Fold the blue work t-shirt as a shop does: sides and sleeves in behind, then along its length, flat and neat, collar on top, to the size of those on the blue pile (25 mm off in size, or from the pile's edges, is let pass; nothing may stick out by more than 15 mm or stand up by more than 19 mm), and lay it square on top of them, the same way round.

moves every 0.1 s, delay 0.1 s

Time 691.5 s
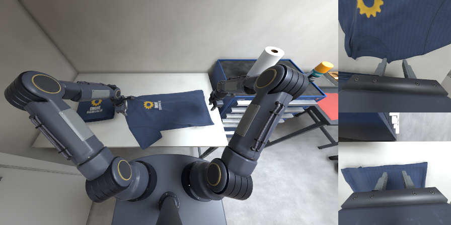C557 R580677372499600508509508401041e582562312 L421677361499600508510508401044e407562304 E500557

R503506482495500499500 L502507484495501500500
R502506485496500500500 L502507487496500500503
R502505487497500500500 L502506489497500499500
R502504491498500500500 L501504492498500500500
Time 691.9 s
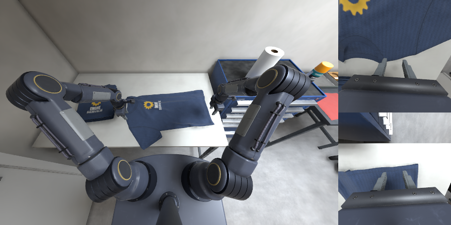C557 R581679365500600502510502400045e583562312 L422681355500600502510502400044e407563305 E500557

R501501495
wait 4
L500499499
hold
hold
R498503502 L500502499
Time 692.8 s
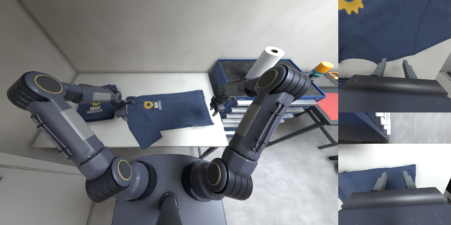C557 R581680363500600500510500400045e583562312 L422681354499600500509500400047e407563305 E500557

R495506505 L500505499
R493509508 L500508500
R492511510 L500510500
R491513511500499500500 L501511499500499500500
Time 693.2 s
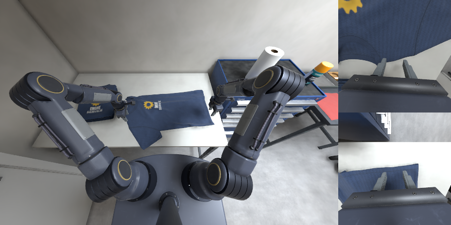C557 R579683365500600500510500400045e582564314 L422683354499600500509500400047e407564306 E500557

R491513511 L501511499
R493512509 L501512500
R495512506 L500512499
R497511503 L500510499
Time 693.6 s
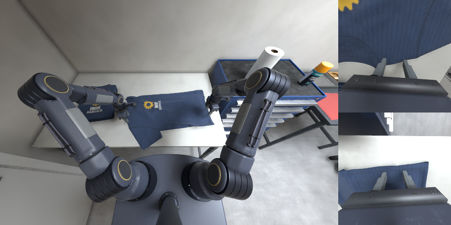C557 R576688370500600500510500401045e580569319 L423689354500600500510500401047e407567309 E500557

R499510500 L500509499
R500508499 L500508499
R501506499 L500506499
R500504499 L500504499
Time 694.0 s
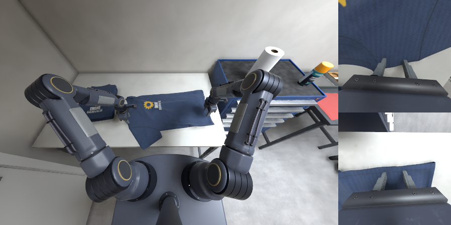C557 R575693371500600500510500401045e579573322 L422693354499600500510500401047e407570311 E500557

R500503499 L500503499500499500497
R500502499 L500502499500499500496
L500502499500500500509
hold
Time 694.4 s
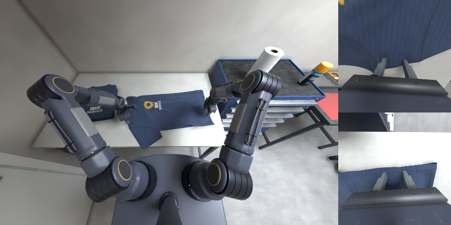C557 R575694371500600500510500401045e579574322 L422694355500600500511500401047e407571312 E500557

hold
hold
hold
hold
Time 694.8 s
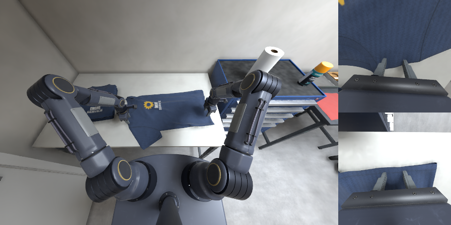C557 R575694371500600500510500401045e579574323 L422694355500600500511500401045e407571312 E500557

hold
R500502499500500500495 L500502499500500500494
hold
hold
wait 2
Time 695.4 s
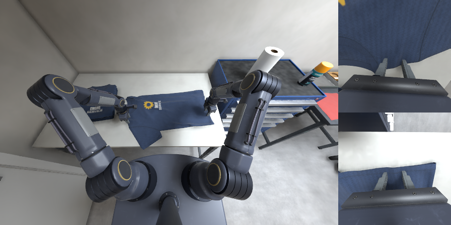C557 R575694371500600500510500401040e579574323 L422694355500600500511500401040e407571312 E500557

hold
R500502499500499500494 L500502499500500500494
hold
R500502498500500500500
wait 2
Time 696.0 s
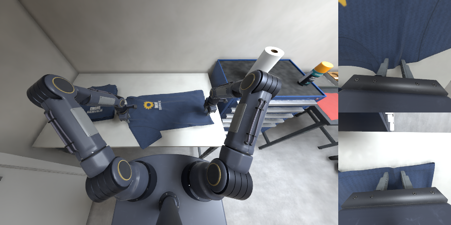C557 R575694371500600500511500401034e579574323 L422694355500600500511500401034e407571312 E500557

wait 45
R500502499500500500493 L500502498500500500494
hold
hold
R500502498
hold
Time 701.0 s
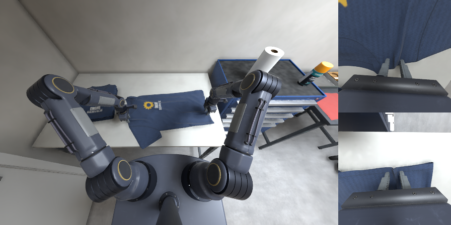C557 R575694371500600500511500401028e579574322 L422694355500600501510501401028e407571312 E500557

hold
R500502498500500500494 L500502499499500500493
hold
hold
hold
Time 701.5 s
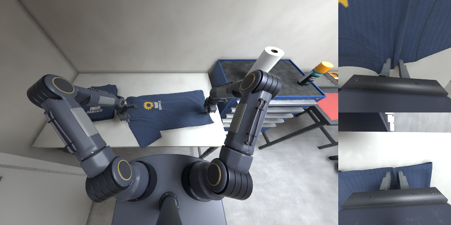C557 R575694371500600501511501401022e579573322 L422694355500600500510500401021e407571312 E500557

R500502499499500500494 L500502498500500500494
hold
hold
hold
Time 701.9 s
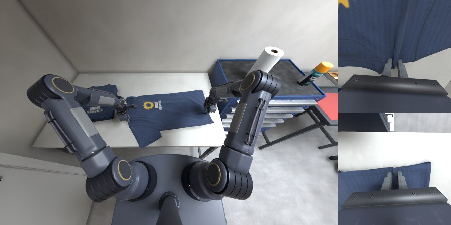C557 R575694371500600500511500401016e579574323 L422694355500600500510500401016e407571312 E500557

R500502498500500500493 L500502498500500500494
hold
L500502499500500500497
hold
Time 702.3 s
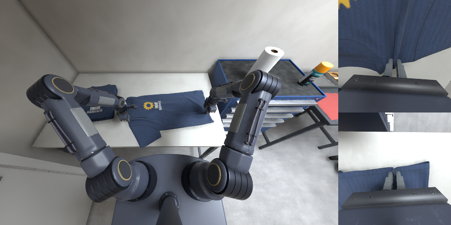C557 R575694371500600500511500401009e579574323 L422694355500600500510500401006e407571312 E500557

R500502499500500500495
R500502499500500500495
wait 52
R500496498 L500496498
R500490498 L500490498
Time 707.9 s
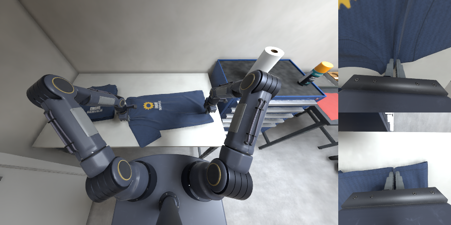C557 R575694371500600500510500401005e579574323 L422694355500600500510500401006e407571312 E500557

R500484498501500500500 L499484499
R499480497 L499481499501500500495
R499477496501500500500 L498478499
R499474497501500500500 L498475499501500500500
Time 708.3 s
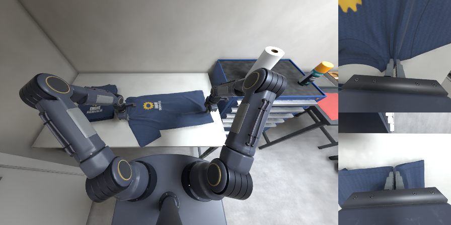C557 R575688371500600501510501401005e579569319 L422688354500600501510501401006e407567308 E500557

R499473496 L498473499501500500500
R499472495501501500500 L498472498501501500500
R499469493e496480483 L498469498501501501500
R498467492502501500500e496479481 L498467498502501500500
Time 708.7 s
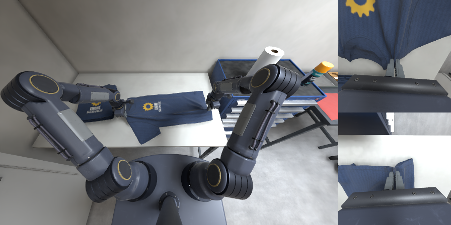C557 R574677369500600502510502401005e579562314 L421678354500600502510502401004e407561302 E500557

R497465491502501501500e498478478 L497464498502501500500
R497463489502501501500 L496462497502502500500
R497462487501501500500 L496462497
R497461486501502500500 L496461496502502500500
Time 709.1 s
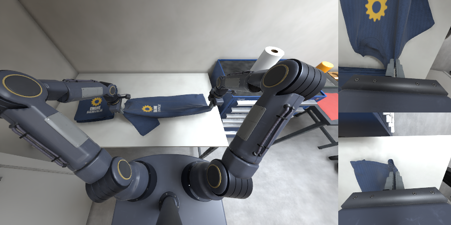C557 R573663366499600505508505400005e578552304 L420663354500600505508505400004e408553293 E500557

R497461486502502500500 L496459496
R497460485502501500500 L496458496502501500500
R497457484502501500500 L495456495502502500500
R497458483502502500500 L496457494502502500500
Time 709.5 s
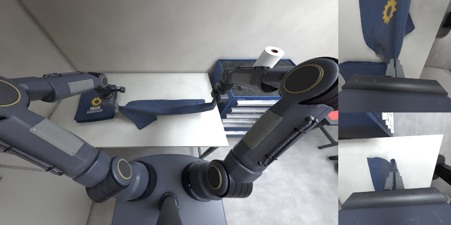C557 R572646360500600508506508400005e578544291 L418646352500600507506507400004e410546282 E500557

R497457483502502500500 L496457494502502501500
R497457483502501500500 L497456494502501501500
R497456484502501500500 L497456494503501500500
R497456483502501500500 L497456492503501500500
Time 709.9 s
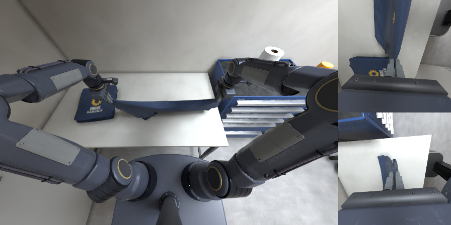C557 R571629354500599511504511401005e578538276 L417628350499599510503510401004e414541271 E500557

R498457483502501500500 L497457490503501500500
R498458483502500501500 L498457489
R498458483502500501500 L498458487502500500500
R499459483503500500500 L498459486502501500500
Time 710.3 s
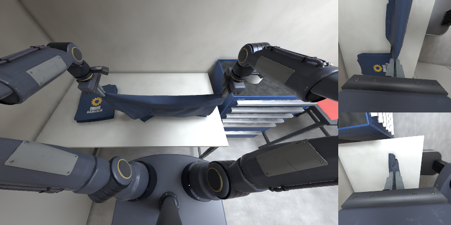C557 R570611347500599514502514401005e579535263 L416610347499599514502514401004e418537262 E500557

R499460483 L497460485503501500500
R499462484502501500500 L498462485
R498463485502501500500 L498464485502500500500
R498464484502501500500 L499465485502501500500
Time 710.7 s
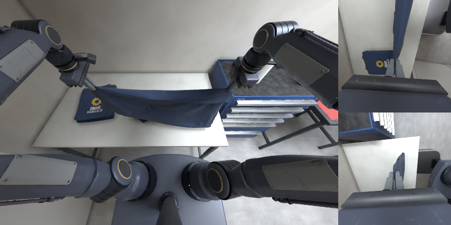C557 R569594341500598517502517402005e580535253 L415594342500598517502517402004e422535253 E500557

R499467484502500500500 L499467484502501500500
R499469485502500500500 L499469485502500500500
R499470486502501500500 L498470485502500500500
R499472487 L498472485502500500500
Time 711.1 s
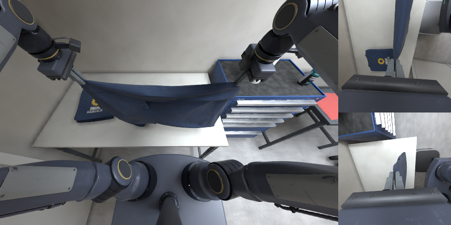C557 R568580335500598520501520402005e581536247 L414580336500598520501520402004e425534247 E500557

R499474487501500500500 L499475486
R499476488502500500500 L500477487502501500500
R500478489 L500479489e507499494
R500481491 L499481489
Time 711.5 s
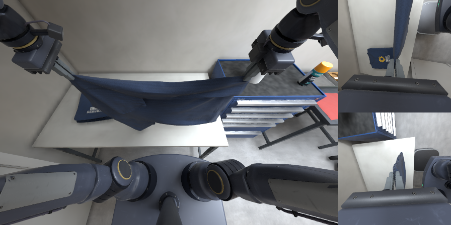C557 R568569330500597523501523403005e582537243 L414569330500597523500523403004e427534243 E500557

R500484492501500500500 L499484491501500500500
R500487493 L500487493
R500492495 L500492495
hold
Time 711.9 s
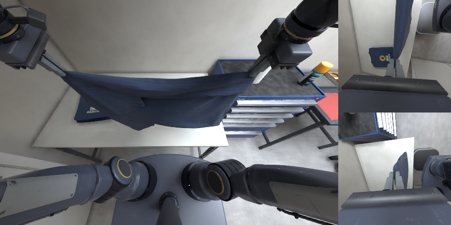C557 R568562327500597524500524403005e582537242 L414563327500597524500524403004e429534241 E500557

hold
L500500499
hold
hold
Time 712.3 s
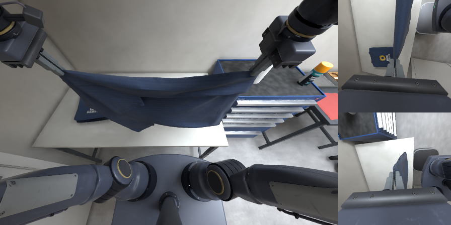C557 R568562326500597524500524403005e582537242 L414562326500597524500524403004e429534241 E500557

hold
hold
hold
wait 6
R500500494 L500500494
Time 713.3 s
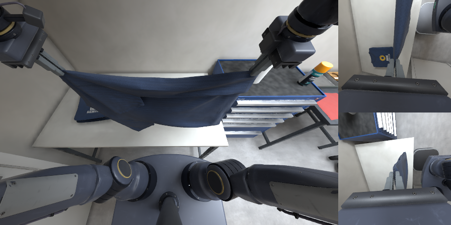C557 R568562326500597524500524403005e582537242 L414562326500597524500524403004e429534241 E500557

R501501489 L500501489
R501501485500500500500 L499501485
R501501484499500500500 L499502484499500501500
R501503484 L499503484
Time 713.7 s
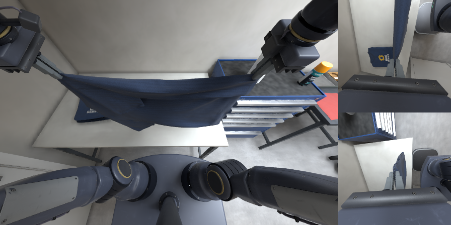C557 R568562322500597524500524403005e583538239 L413562322500597524500524403004e431534238 E500557

R501504483499500500500 L499504483499500500500
R501505482 L499505482499500500500
R501506482499500500500 L500506482499500500500
R501508482 L499507482499500500500
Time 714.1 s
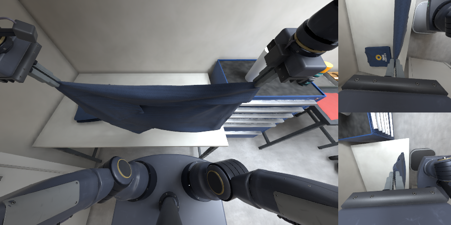C557 R568564315500597523500523403005e583540234 L413565315500597522500522403004e434535233 E500557

R501509482498500500500 L499508483499500500500
R500510483 L499510483498500500500
R500511485498500500500 L500511485498500500500
R501512488 L500513487
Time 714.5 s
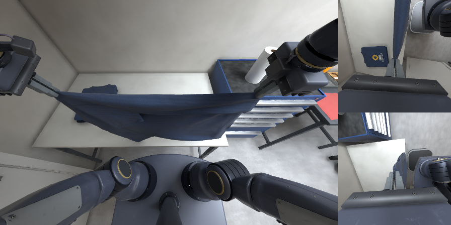C557 R569569308500598521500521402005e584542227 L413569308500598520500520402004e437536227 E500557

R501514490499500500500 L500515490499500500500
R500518491499500500500 L499518491499500500500
R500521492 L499521492499500500500
R500525492 L500525492e509502492
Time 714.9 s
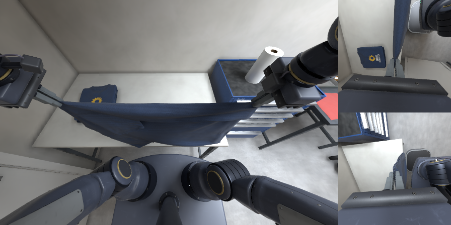C557 R569575304500598519500519402005e584544222 L413575304500598519500519402004e440537223 E500557

R500528493 L500528493499500500500
R500529495499500500500 L500529495
R500530497 L499530496
R500531499 L499531498
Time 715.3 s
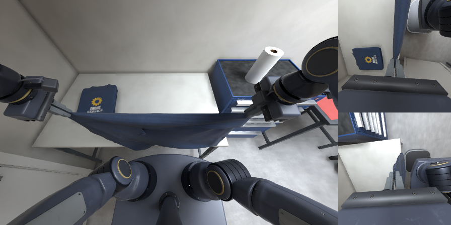C557 R569587302500598518500518402005e585547218 L413588302500598518500518402004e443538220 E500557

R500531500 L500532500
R500533502 L500533502
R500533503 L500533504
R500531505 L500530505e498497509
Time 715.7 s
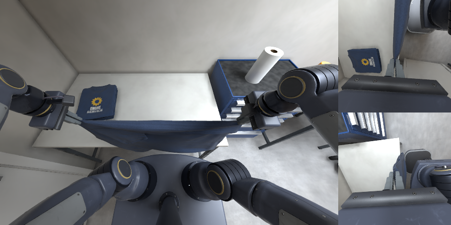C557 R569601302500598517500517402005e585548216 L413601302500598518500518402004e443538219 E500557

R500527507 L500527507e497496511
R500522511 L500522511
R500517516501500500500 L499517516
R500514523 L499515523501500500500
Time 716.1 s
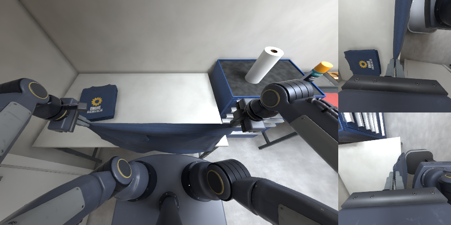C557 R569612306500598518500518402005e584546219 L413612306500598518500518402004e441537223 E500557

R500513530502500500500 L500513530502500500500
R500511536 L500511536
R500508537502500500500 L500508537502500500500
R500506536503500500500 L500506536
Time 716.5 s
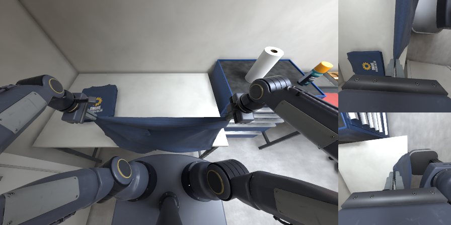C557 R569618319500598519500519402005e583540231 L413618318500598519500519402004e433535234 E500557

R501504534 L500504534503500500500
R501503532503500500500 L500503532503500501500
R500502532503500500500 L500502532503500501500
R500501531503501499500 L500501531503500500500
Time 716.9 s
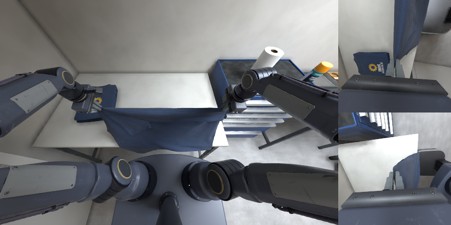C557 R569620333499598522500522402005e581536245 L413620333500597522500522403004e426534246 E500557

R500500531503501499500 L500501531503500500500
R500500530504500500500 L500501530503500500500
R501501529 L500500529503500500500
R501501529503500500500 L500500529503500500500
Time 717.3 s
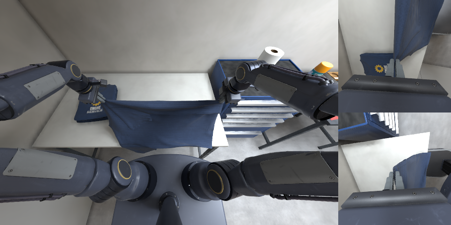C557 R569620346500597526500526403005e580535257 L413621346500597526500526403004e420536256 E500557

R500501528503500500500 L500500528503500500500
R500500528503500500500 L500500528503500500500
R501499527503500500500 L501500526503500500500
R501500526503500500500 L501500526503500500500
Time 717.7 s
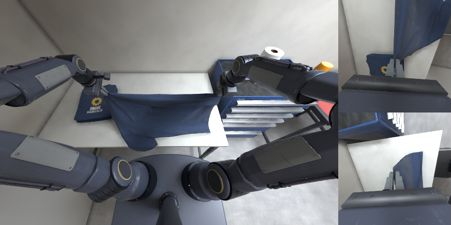C557 R569621358500596529500529404005e578536267 L413621358500596529500529404004e417538266 E500557

R500500525503500500500 L500500525
R500500523503500500500 L500499524503500500500
R500499523 L500499523503500501500
R501499521502500500500 L500499521503500501500
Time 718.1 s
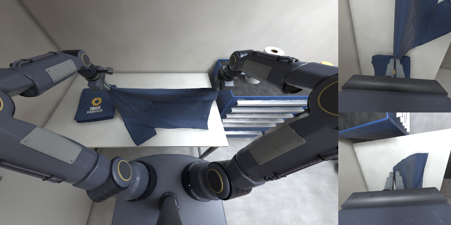C557 R569621369500595532500532405005e576537276 L413621368500595532500532405004e414541274 E500557

R501500521503500500500 L500500521
R500500520 L500500520502500500500
R500499519502500500500 L500499519503500500500
R500499517502500500500 L500499517
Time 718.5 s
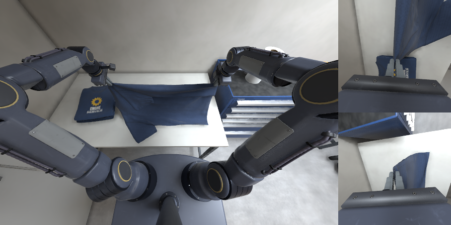C557 R569621378500594535500535406005e575539283 L413621377500594534500534406004e413544281 E500557

R501499516503500500500 L500499516502500500500
R501499515 L500499515502500500500
R500499514502500500500 L500499514502500500500e496508512
R500499513 L500499513502500500500
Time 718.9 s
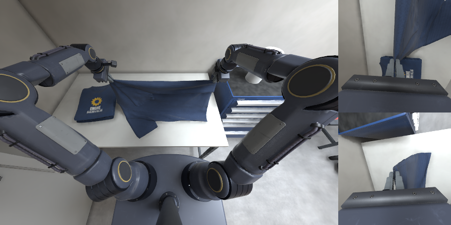C557 R569621385500593537500537407005e574541288 L413621384500593537500537407004e413546286 E500557

R500500512502500500500 L500499512502500500500
R501499510 L501499510
R501499508 L501499508501500500500
R500499505
